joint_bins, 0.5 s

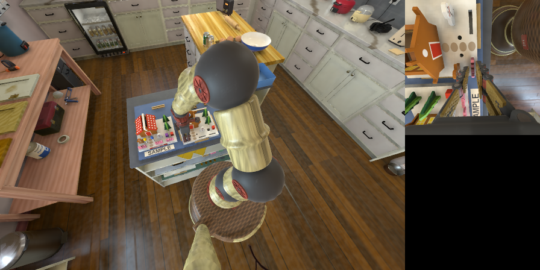R joints 4 -7 39 115 0 33 -73, 420 -27 77, 0 0 -100, -94 35 0, 18. Torso joints 221. Base. Camera 29 150 836, 39 -31 -87, -62 -79 0

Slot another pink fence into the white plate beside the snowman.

171 116 117 132 129 148 60 34 128 128 128 128
